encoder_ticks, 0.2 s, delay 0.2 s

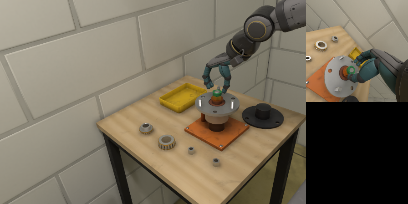R joints -8 -11 -2 124 -8 30 12, 448 41 156, 1 0 -100, 100 -1 1, 36, tips 13 15 104, 20 64 105, 5 64 105. Torso joints 450. Base. Camera 67 562 504, 69 -52 -51, -65 -75 -12
1954,1921,2022,3464,1952,2385,2187,36,13,15,104,20,64,105,5,64,105,450,0,0,2048

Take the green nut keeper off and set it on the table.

1964,1930,2032,3504,1929,2322,2211,6,13,29,104,20,51,105,5,50,105,450,0,0,2048
